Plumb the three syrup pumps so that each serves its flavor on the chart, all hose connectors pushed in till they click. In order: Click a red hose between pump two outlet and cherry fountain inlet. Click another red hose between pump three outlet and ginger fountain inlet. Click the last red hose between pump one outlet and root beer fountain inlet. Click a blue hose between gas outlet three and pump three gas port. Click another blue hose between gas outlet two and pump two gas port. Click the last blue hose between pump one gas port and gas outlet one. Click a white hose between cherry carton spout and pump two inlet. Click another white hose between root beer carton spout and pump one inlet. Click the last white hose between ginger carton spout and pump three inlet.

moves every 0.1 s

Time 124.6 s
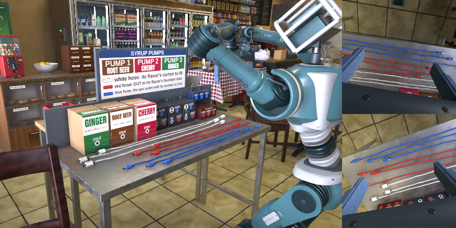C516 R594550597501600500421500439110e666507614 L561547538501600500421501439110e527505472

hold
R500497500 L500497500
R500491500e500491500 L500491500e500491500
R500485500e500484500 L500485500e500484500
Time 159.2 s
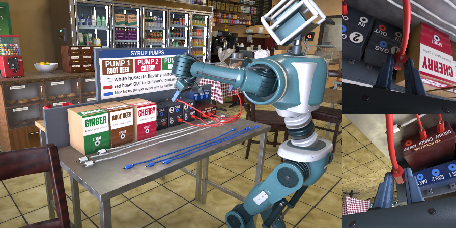C516 R600585681472582550413500451018e690529662 L506585602453582532443500418019e514530513

R482546510500488500500 L499545528501512500500
R483549512500491500500 L496548526501509500500
R484550512500493500500 L494549523500507500500
R485551513500495500500 L493549521500505500500
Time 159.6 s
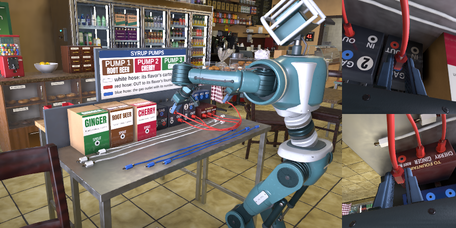C516 R592607686464582544423500436018e683538664 L505607615460582540429500429019e513540522

R485550513500496500500e477519502 L492548520501503500500e505522522
R486546512 L491545517501502500500
R490535509500499501500 L493534512
R494523506 L495522508500501500500
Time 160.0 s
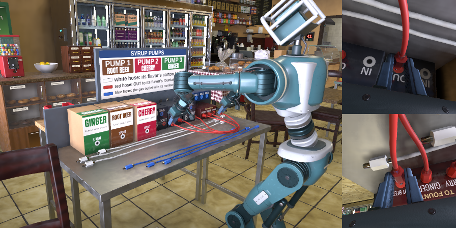C516 R586627691462582542426500433018e674546665 L502626622462582542426500432019e516549531

R498510504 L497510504
R499503501
hold
hold
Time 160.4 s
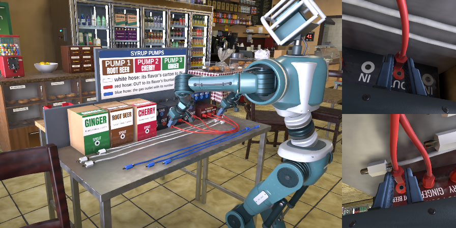C516 R585629692461582543426500433018e673548665 L501628623462582542426500433019e516551533

hold
hold
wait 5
R498500504500499500500 L495499501
R497498509 L491498501
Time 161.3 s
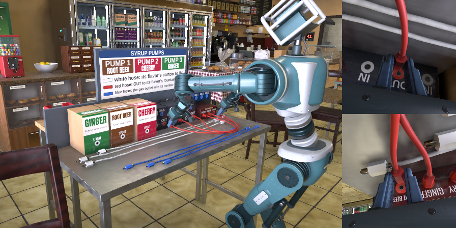C516 R585629692461582543426500432018e673548665 L500628623462582542426500433019e516551533

R496497511 L490498503
R495497509500499500500 L492499503
R495498508 L494499504
R495500507 L495500505
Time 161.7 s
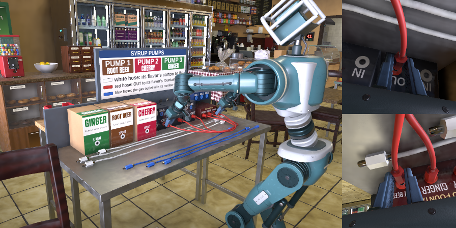C516 R583628697460582542427500432018e671547665 L497628624462582542426500433019e516550533

R494500506 L495500507
R494500506 L494500507
R496500505 L496499505
R497499503500500500500
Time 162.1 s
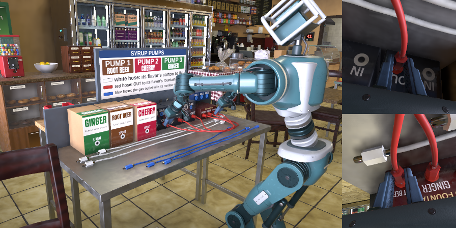C516 R582628698461582542427500432018e668548664 L495628626462583541426500432019e517551535

hold
hold
hold
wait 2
R494500506 L495500506
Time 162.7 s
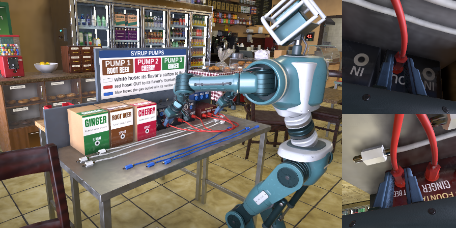C516 R581628698461582541427500432018e668547664 L495628626462583541426500432019e517551535

R491500510 L492500510
R491500510 L492500510
R492500510 L491500510
R492500509 L492500510
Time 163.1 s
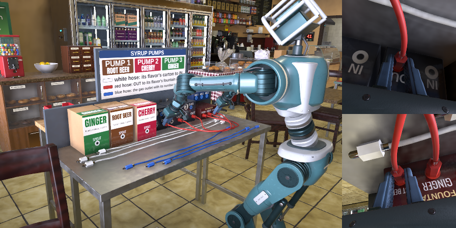C516 R580628700462583541427500432018e666548664 L493628628462583541426500432019e518551538

L495500506
R497500504 L497500504
R499500501 L499500502
R500500500 L501499500
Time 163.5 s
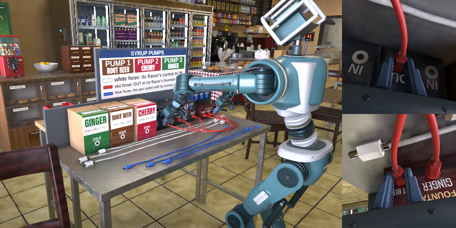C516 R580628700461582541427500432018e666548664 L493628628462583541426500432019e518551537

R502500499 L502499499
R502500498 L502499499
hold
hold
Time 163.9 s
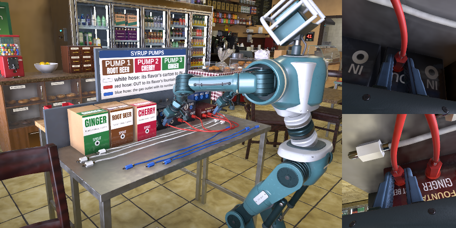C516 R580628700461582542427500432018e667548664 L493628628461582542426500432019e517551537

R502499498500500500510 L502499499500500500510
hold
R501499499
hold
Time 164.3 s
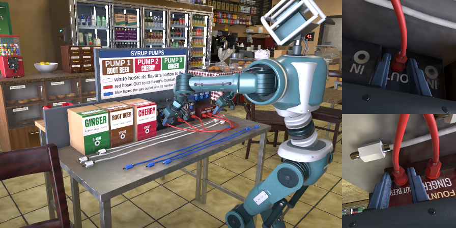C516 R580628700461582542427500432028e667548664 L494627627461582542426500432029e517551536

R501498499 L501497498
R503491497500501500500 L504490495500498500500
R506481493500504500500 L506480488500495500500
R507472486500507500500 L505472478500493500500
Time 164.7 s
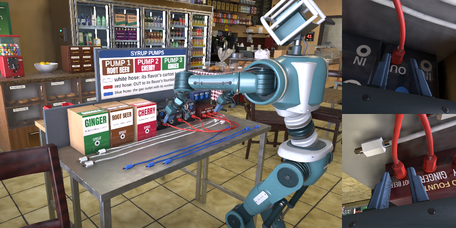C516 R582622698462582543424500435028e670546665 L496621624459582540430500429029e516548534

R507469482500510500500 L501471467500489500500
R504473479500514500500e499485500 L495475459500484500500
R502479474500517500500e491487499 L489481453499482500500
R500483467500517500500e483488498 L485485449499483499500
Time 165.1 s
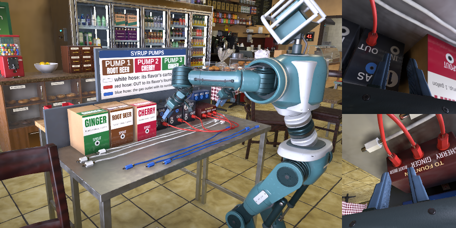C516 R584612689470582550413499450028e670539665 L494611608452582532445500417029e513541521

R500488466500517499500e480494498 L485490449500484499500e498494464
R500489471500517500500 L485491454500483500500
R501496476499517500500 L485496457499482500500
R500498479499517500500 L485499459499482500500
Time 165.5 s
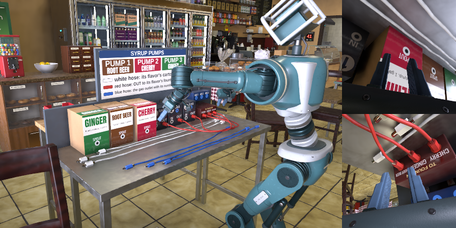C516 R584608675486582556403499477028e662538664 L487608586446582517471500404029e512540507

R500498478500517499500 L484499457500482500500
R500499477500518499500 L483500453500481500500
R500500476500518500500 L482500451500481500500
R500500475500517500500 L481501452499481500500
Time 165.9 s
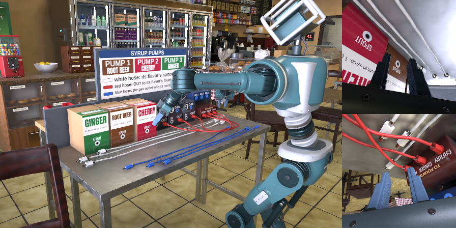C516 R584607665502582558400500503028e651539661 L480608565443582501498500400029e514541495

R500500473500517500500 L481500451499481500500
R499500473500517500500 L482500451500481500500
R500501473499517500500 L483500450500481500500
R500501474499517500500e478502489 L484500450500481500500
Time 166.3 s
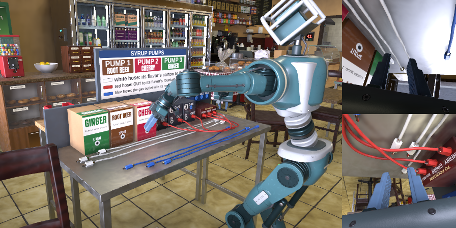C516 R584607653516582555404500529028e641541657 L472608544445582485527500404029e517542483

R500502476500517500500e477497488 L485501452500481500500e510500480
R500503478500517500500e478495487 L487502457500482500500
R500506476500516500500e477493485 L489505459499483500500
R500511471500514500500e476493483 L489511459499485500500
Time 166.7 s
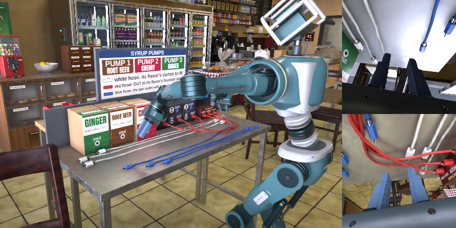C516 R584609643529582550414500551028e631539651 L467609524451582471551500414029e521543475

R499518468499512500500e477501483 L489519460500487500500
R499527469499511500500e479515484 L490529462500489500500
R500529475500509500500e483520487 L492530470500490500500
R500522483500506500500 L494522480500493500500
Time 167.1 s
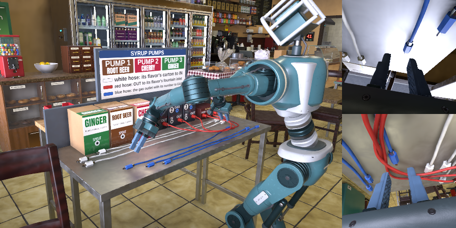C516 R584620631537582545423500564028e622543644 L463620509456582463564500423029e523545471

R501512491500504500500 L498513489500496500500
R501505497
R500502499499500500500
hold
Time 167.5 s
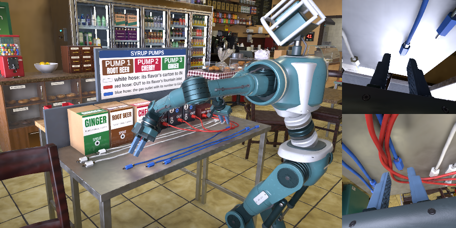C516 R584622629538582543424500565028e621546643 L463623508457582462566500425029e523545471

hold
R502503504500499500496 L500502498500500500494
R505508507 L499505496
R508514510500499500500 L499509492
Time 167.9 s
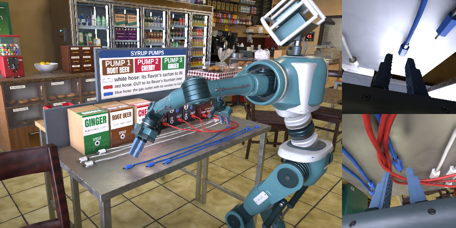C516 R585625631537582544424500565024e621547644 L463624506457582462566500425023e523546471

R509518512500498500500 L498513489500501500500
R508516511 L496516489
R506512507 L495516491
R503507504 L494514494
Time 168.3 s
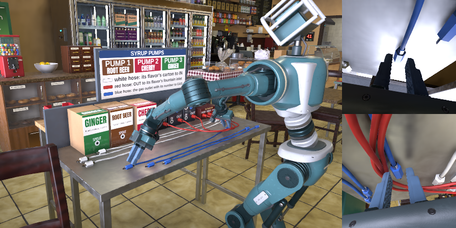C516 R588631635537582544423500563024e624549646 L461630502457582462565500424023e523547471

R499503503 L495511496
R497501505 L496507497
R497502506 L497505498
R498504506 L499503499
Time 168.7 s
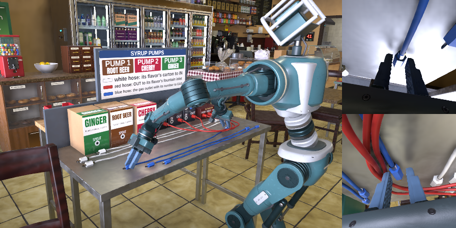C516 R588631637537582544423500563025e624550646 L459633501457582462565500424023e522547472

R500507505 L500501500
hold
hold
hold
hold
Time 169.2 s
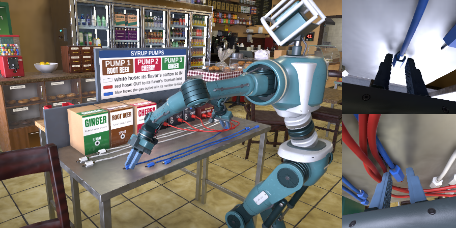C516 R587632637537582544423501563025e624551646 L459633500457582462565500424023e522548472

R498497498
R495491495
R493486492
R493485492
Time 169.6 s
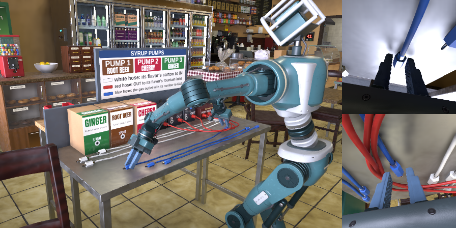C516 R585628635537582544423500563024e623549645 L459633501457582462565500424023e522548472

R496491495
hold
R500500500
hold
R500500500500500500497
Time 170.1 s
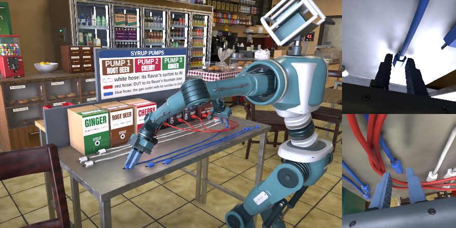C516 R585626634537582544423500563024e622548645 L459633501457582462565500424023e522548472

R501500500500499500497
R501500499500496500500
R503502500500493500500
R505505501500492500500
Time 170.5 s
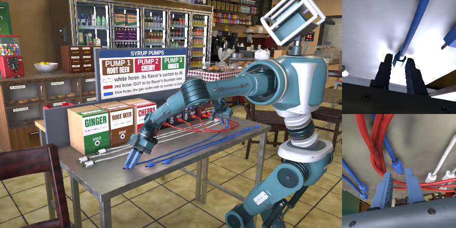C516 R586627634533582547418500558021e623547645 L459633501457582462565500424023e522548472

R506510505500495500500
R506514508500498500500
R505514508
R504510505
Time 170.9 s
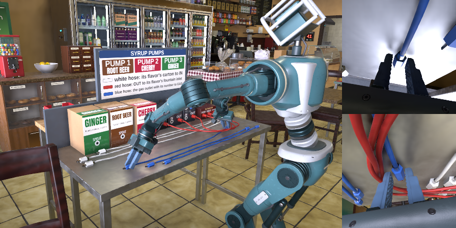C516 R588632637532582548416500555021e625549647 L459633501457582462565500424023e522548472

R502505503
hold
hold
hold
R500500500500500500479 L500500500500500500478
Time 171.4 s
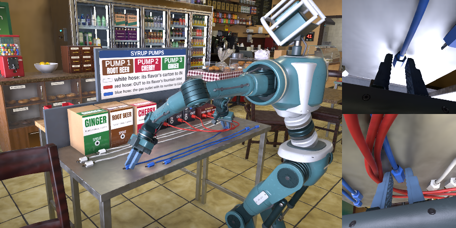C516 R588633637532582548416500555021e625550647 L459633501457582462565500424023e522548472

hold
hold
hold
R499497501 L501496501
